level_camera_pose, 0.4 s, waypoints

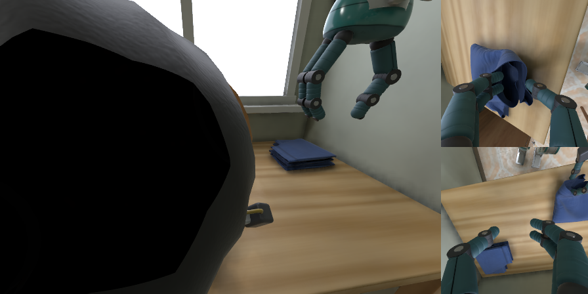R 182 33 234, 0 100 1, -100 0 0, 51, tips 0 -35 145, 12 34 146, -12 34 147. L -39 221 158, -5 85 52, 10 52 -85, 37, tips 0 27 146, 12 -26 147, -12 -26 147. Base. Head 13 23. Camera 1044, 0 38 92, 100 0 0
R545508308500600501400500500051t500500500i500500500m500500500 L490555289495585552510552415037t500500500i500500500m500500500 B500500500 E500500

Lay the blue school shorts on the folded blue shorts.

R545508308500600501400500500052 L491553286496590543511543410040t500502500i500498500
